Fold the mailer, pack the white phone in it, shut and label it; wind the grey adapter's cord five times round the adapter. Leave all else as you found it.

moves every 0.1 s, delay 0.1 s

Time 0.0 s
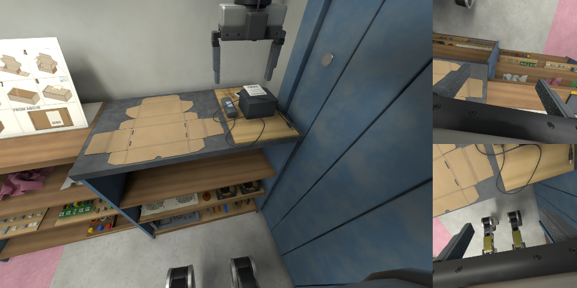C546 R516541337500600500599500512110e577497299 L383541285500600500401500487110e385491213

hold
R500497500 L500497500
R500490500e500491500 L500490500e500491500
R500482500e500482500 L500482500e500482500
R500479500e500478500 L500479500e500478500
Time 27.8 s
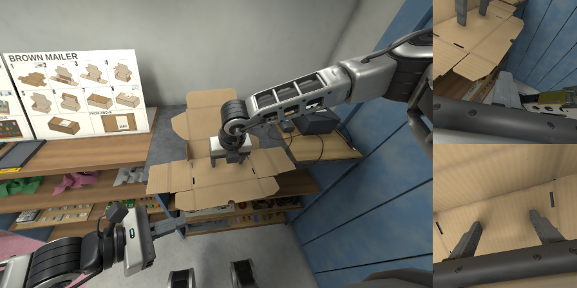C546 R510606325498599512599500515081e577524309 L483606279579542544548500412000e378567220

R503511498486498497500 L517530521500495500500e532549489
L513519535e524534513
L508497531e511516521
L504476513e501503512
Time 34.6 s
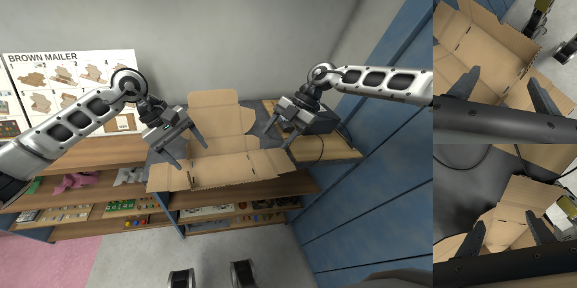C546 R548593340456588480557511419068e609530289 L485585314546588487422533447080e404560280

R495505530494517504500 L509500505509515508500
R494506530494517505500 L509501505509515508500
R494506530494516505500 L509501505509514508500
R494506530494516504500 L509500505509514508500
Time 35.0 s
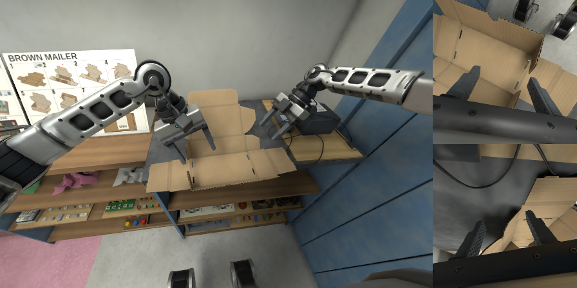C546 R546596355444582485532504405068e600534297 L490585317530595491407527474080e413555288

R494505528494516504500 L508500505510515508500
R496503517497510503500 L508502505510515509500
L509506505508513509500
L508516504505505509500
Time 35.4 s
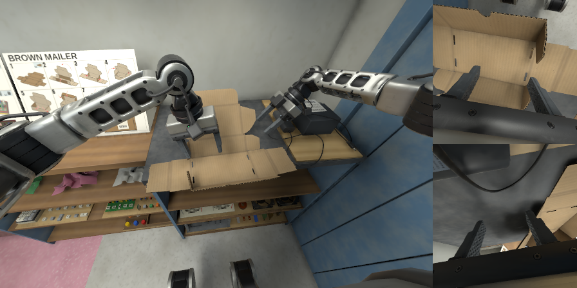C546 R545597363439579489517500401068e595537300 L493586319518598499402518496080e419552291

L506527504502496509500
L506538504499490510500
L505543503498487509500
L503538501499491506500
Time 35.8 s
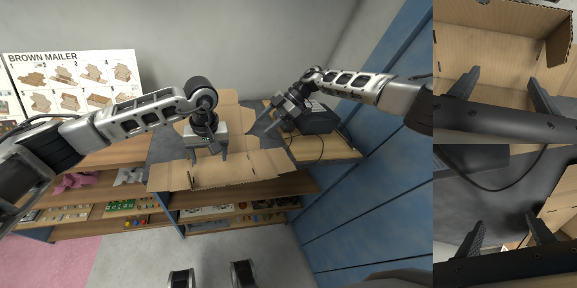C546 R545597363439579490517500401068e596537300 L496599321503600500401503489080e427553293

R500500500 L501527500500496502500
L500514499
hold
hold
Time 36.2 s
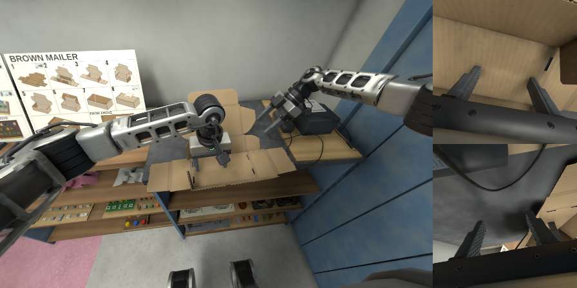C546 R545597363439579490517501401068e596537301 L496606321500600501401500483079e430557293

hold
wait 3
R500501502
hold
hold
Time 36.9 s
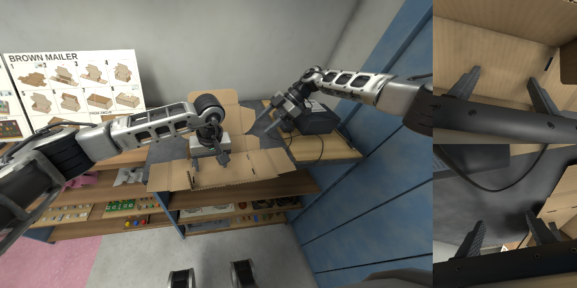C546 R545597363439579490517501402068e595537301 L496606321500600501401500483079e430556293

hold
R486508496
R475514490499501500500
R478511482499501504500
R489502475498500509500
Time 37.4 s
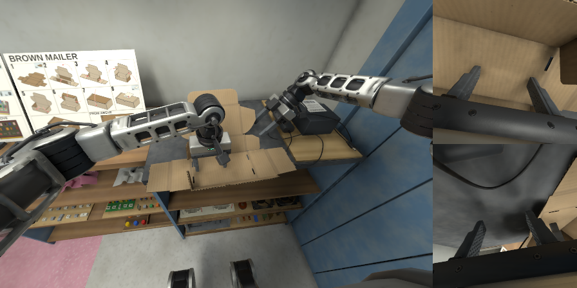C546 R538601360439578490517500401068e597538300 L497606321500600501401500483079e430556293

R496497471497500513500e524504482
R498496471497500515500
R496497474497500516500
R491498479497500516500
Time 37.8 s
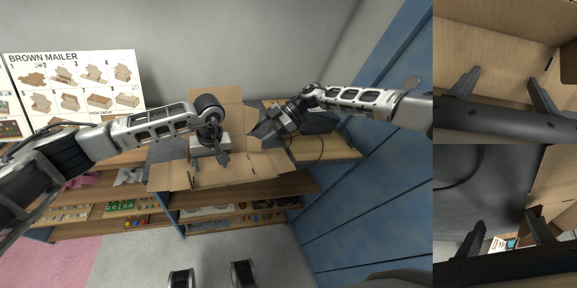C546 R536599349427567488516500401068e605540294 L496606321500600501401500483079e430556293

R484500485497500516500
R478502490498500514500
R474504494499499508500
R474503495499499503482
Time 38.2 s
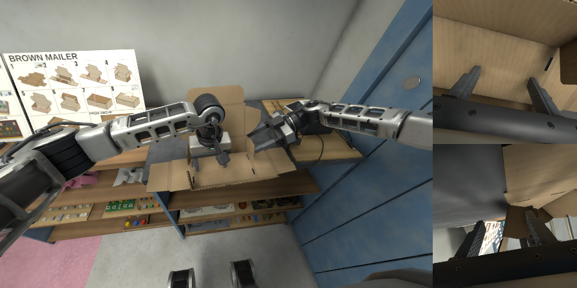C546 R528599341413546486516500401068e606547290 L496606321500600501401500483079e430556293

R484501492
R496499489500501500462
R501498489
R501499493500500499482
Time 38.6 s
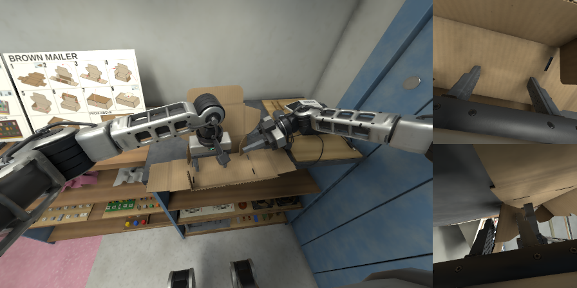C546 R523599337412545485516500401031e608547289 L496606321500600501401500483079e430556293

R500499500
R499501503500500500497
R499501503
R500501501500500500533
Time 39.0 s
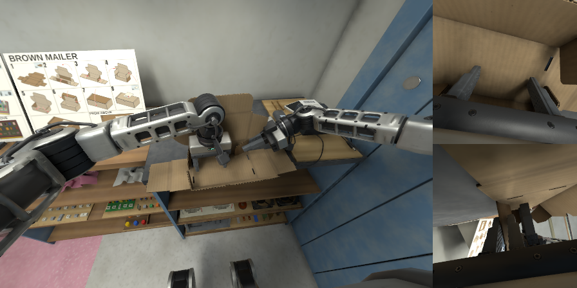C546 R523599337412546486516500401011e608547289 L496606321500600501401500483079e430556293

R500501498
R501500494
R502500492
R505499492e506495495
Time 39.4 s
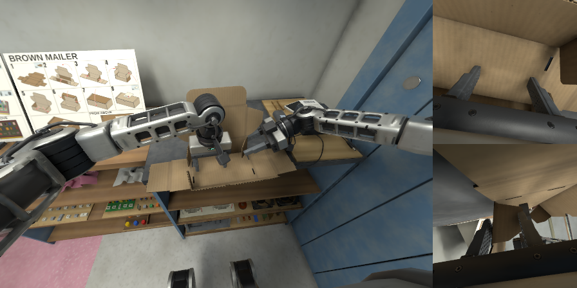C546 R523599335412546486516500401045e609547288 L496606321500600501401500483079e430556293

R522493497500500499500e511490490
R540486502500500498524e515488485
R547488495500500497500
R544494482500500497500
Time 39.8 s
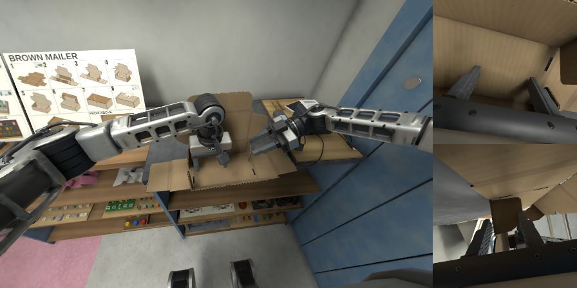C546 R532596334413547486516500401059e613543284 L497606321500600501401500484079e430556293

R538501470500500497500
R532507462500500497500
R523511456500499497500
R515513453501499497500
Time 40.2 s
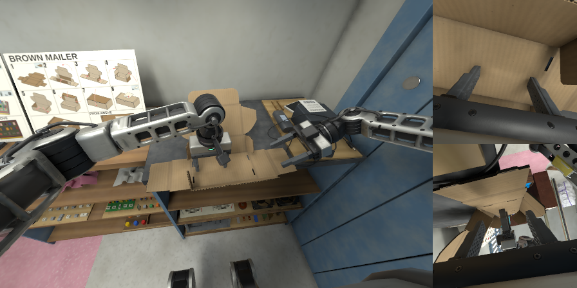C546 R549595322415551486516500401069e623540268 L497606321500600501401500484080e430556293

R511515451500500497500
R507515452500500498500
R496512462500499498500
R484509475
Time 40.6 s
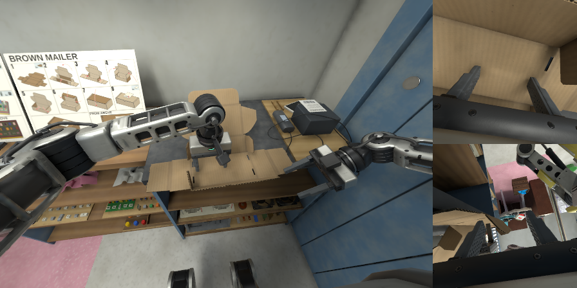C546 R554601300417555487516500401069e629536252 L497606321500600501401500484079e430556293

R478503497
R478496518
R481491532
R482490536500500502500
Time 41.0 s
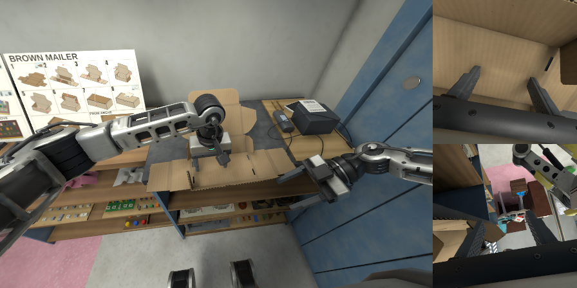C546 R545602299418556486517500401068e627538257 L497606321500600501401500484080e430556293

R477493529499501506500e490506530
R472497517498501509500
R469501506499500507500
R470504500499500504482
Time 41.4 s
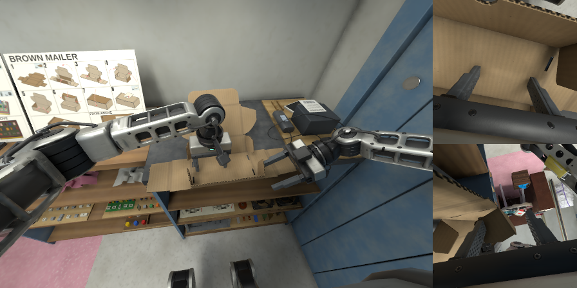C546 R535599309413548485517500401069e623542269 L497607321500600501401500483080e430557293

R479501504500500502500
R490498510500500501469
R496498511
R498499508500501500490
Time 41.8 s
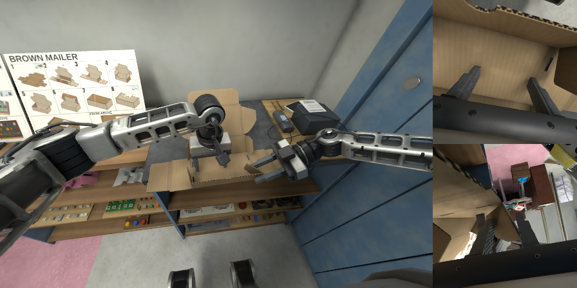C546 R527599311412545485517500401031e620543273 L496607321500600501401500483079e430557293

R499499502500501500482
R500499499
L499510499
R500500501500500500531
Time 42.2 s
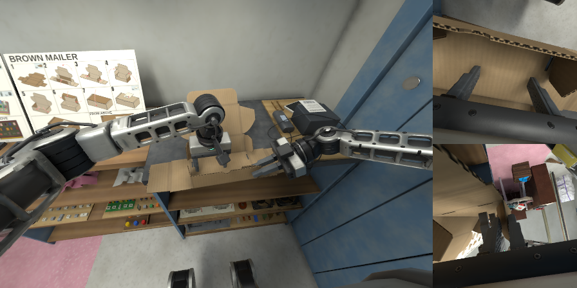C546 R527599312412546485516500401013e620543273 L496606321500600501401500483080e430557293

R499500505
R499500508
R499500509
R500500510500500499500
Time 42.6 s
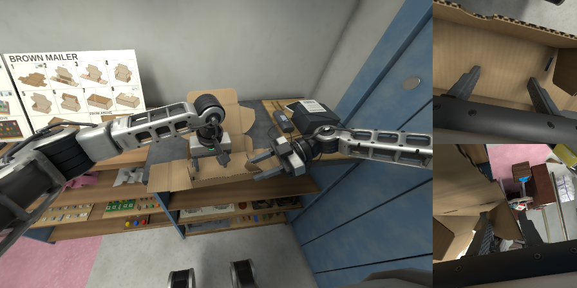C546 R527599313412546485517500401045e620544274 L497607321500600501401500483080e430557293

R507498508501500493500
R514495506502500486500
R518493505503500483500
R519493504503500483500
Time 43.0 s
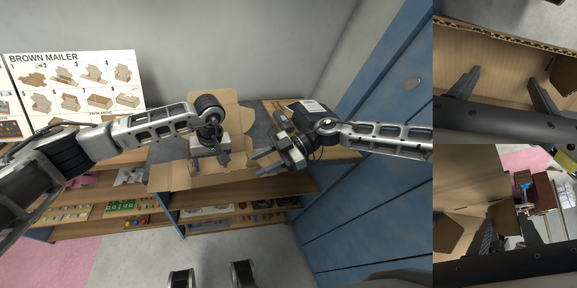C546 R530597316419557486517500401045e621539274 L497607321500600501402500483080e430557293

R518493504503500483500
R517492505502500483540e501486501
R512491506502500482540e496486505
R507490507503500482540e494487510
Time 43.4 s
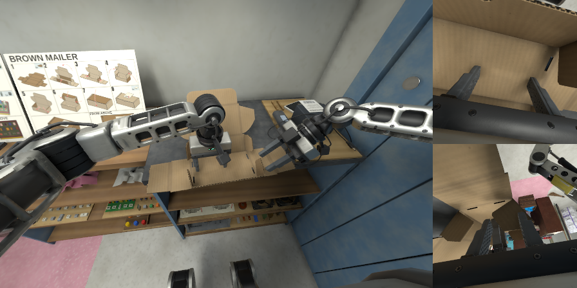C546 R537594317434574489517500401046e621535273 L497607321500600501402500482080e430557293

R502488509503500483520
R497486511503500483500
R494488511502500483500
R492490511502500483500
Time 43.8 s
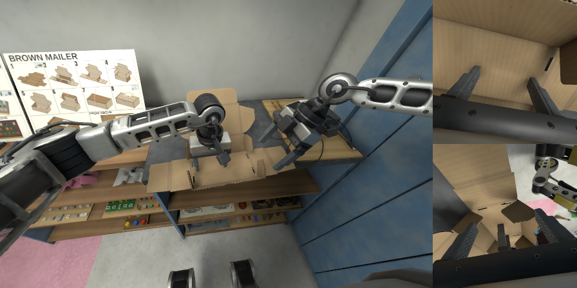C546 R538587322459591493516500401097e615527282 L497606321500600501402500482080e430556293

R489495511503500483500
R486500510503500484500
R490502506502500490500
hold
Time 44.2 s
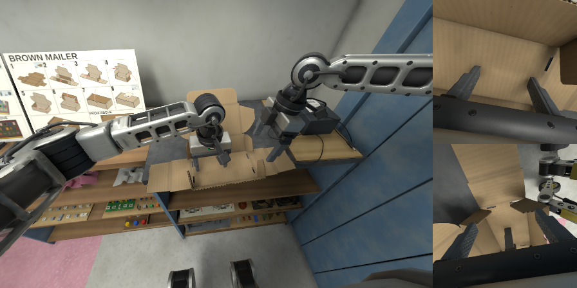C546 R533586326482598497516500401097e605522292 L497606321500600501402500482080e430556293

hold
hold
hold
R500502500
hold
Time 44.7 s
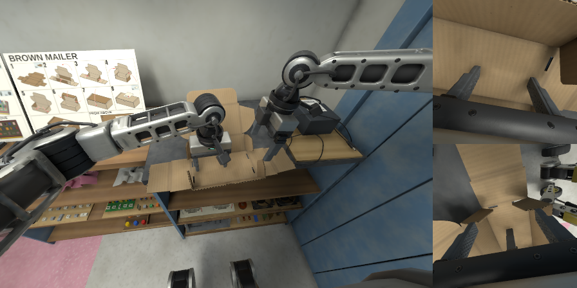C546 R533586326483598498516500401097e605522292 L497606321500600501402500482080e430556293

hold
hold
R499506501
R498512502
R497515502
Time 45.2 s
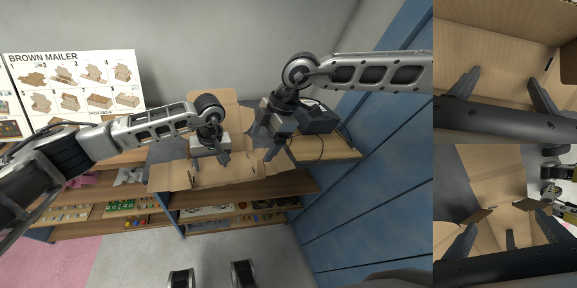C546 R533588326483598497516500401097e604523293 L497606321500600501402500482080e430556293

R498514502500500500488e495500504
R499510501e496500503
R500510500498500499476
R500510499
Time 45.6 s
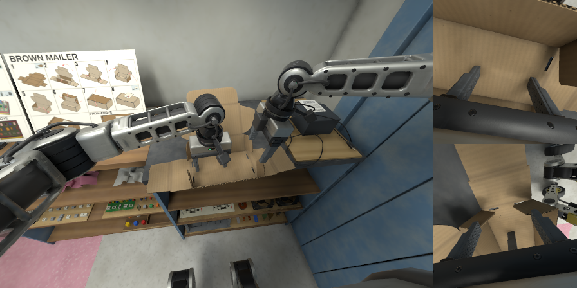C546 R532590327482598499516502401084e604522294 L497606322500600501402500482080e430557294

R501509500498500500489
R501510500
R501509501498500499488
R500510501
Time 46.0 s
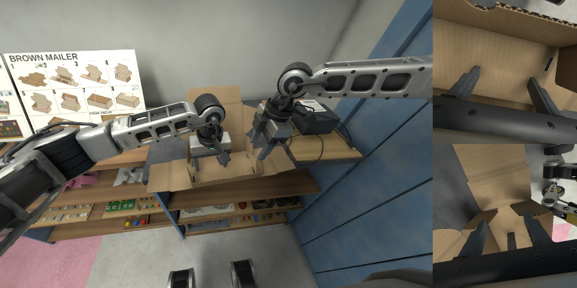C546 R532591326482598498516501401048e604523294 L497606322500600501402500482080e430556294

R500509501499500499489
R500511501
R500510500499500500489
R501511500
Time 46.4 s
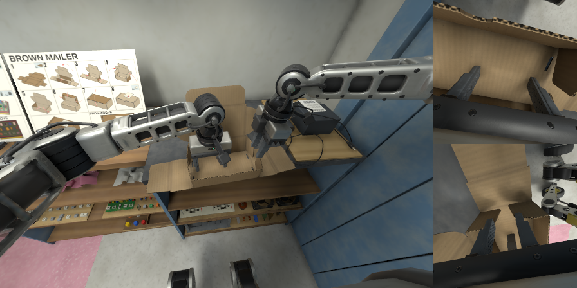C546 R532592326483599498516501401035e603523294 L497606322500600501402500482080e430556294

R501510501499500500489
R501512501
R500510501
hold
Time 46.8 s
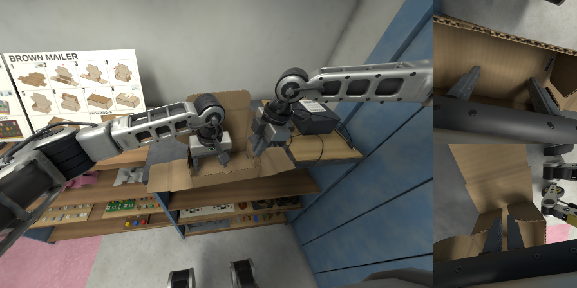C546 R532594326482598498516501401010e603524294 L497606322500600501402500483080e430556294

hold
R501509500 L497486497499501496500
L495464496500501491460
L492452496502500489460
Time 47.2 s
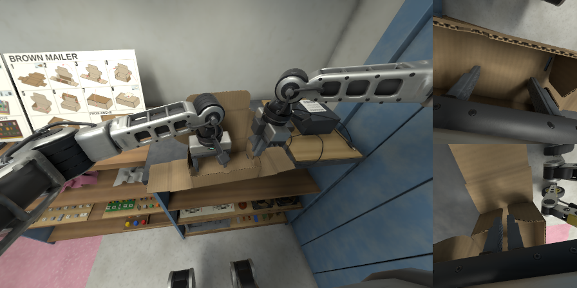C546 R532594326482598498516501401009e603524294 L496602320504600501402504483080e426554293

L486458492502500490460
L474472487501500490467
L463486482501500490500
L456498480501500490500
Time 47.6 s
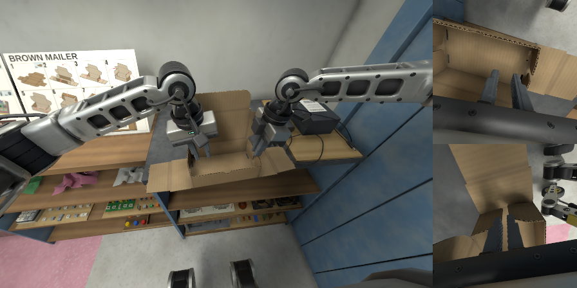C546 R532594326482598498516501401010e603524294 L487586316519598504403520483012e409552286

L454505481501500490500
L454513483501500490500
L455520486501500491500
L455524488501500491500
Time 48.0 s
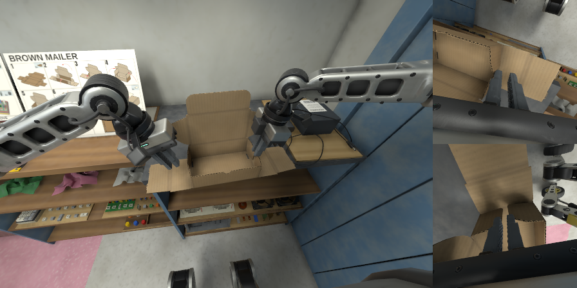C546 R532594326482598498516501401010e604524294 L470588308532594506407533484012e391555271

L455525489501499490500
L458527490501499491500
L464530491501500492500
L477536494
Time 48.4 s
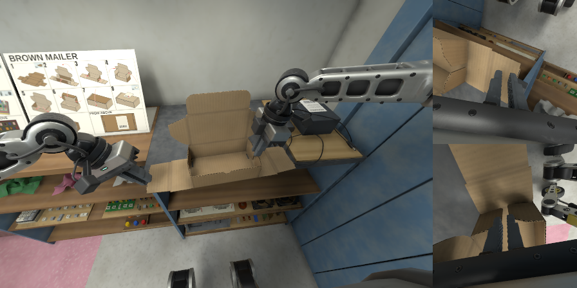C546 R532594326482598498516501401010e604524294 L448600303547588509414548484012e375553241

L490539498500500499500
L502528501
L507513502
L506504502
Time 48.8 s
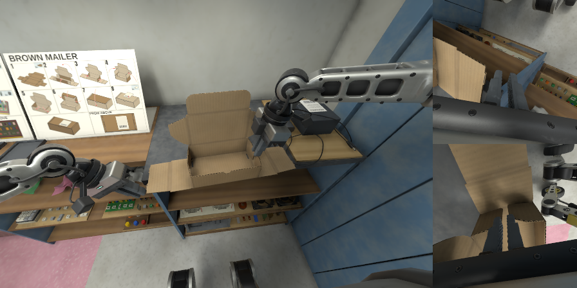C546 R532594326482598498516501401010e604524294 L445613301550586509415550484012e376556240

hold
hold
hold
hold
L503486501
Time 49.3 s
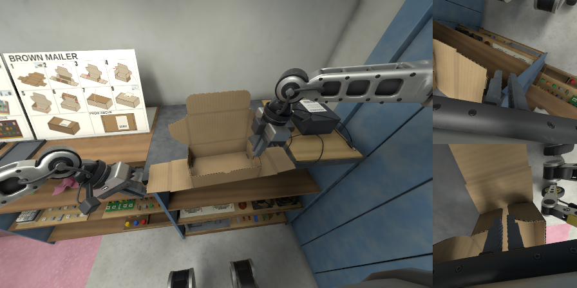C546 R532594326482598498516501401010e603524294 L446614302549587509415550484012e376557240

L505473502500500501508
L506470502499500506500
L509472502498500511526
L511476503496500516500
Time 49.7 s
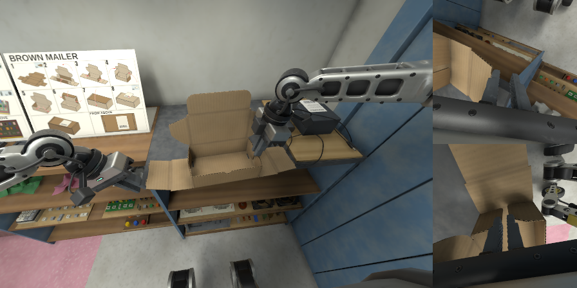C546 R532594327482598498516501401010e604524294 L448603302543590508412544484032e376554242

L513480503496500519514
L519483504497500515500
L523487505499500508500
L521495505501500495500
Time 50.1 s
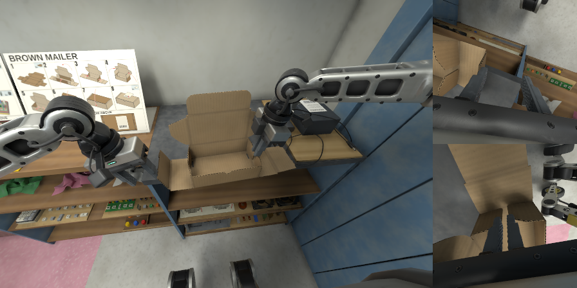C546 R532594326482598498516501401010e603524294 L455593303522597504404522482058e385555262

L516503504503501483500
L512508503503501478500
L511509502504500477503
L511509502504500477503
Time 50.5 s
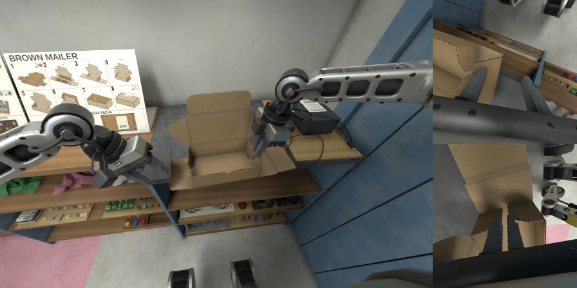C546 R532594326482598498516501401010e604524294 L461595304549587509415550484058e381559252

L511510502504500477503
L511511503504500477503
L511512503504500478504
L512511504503500483500
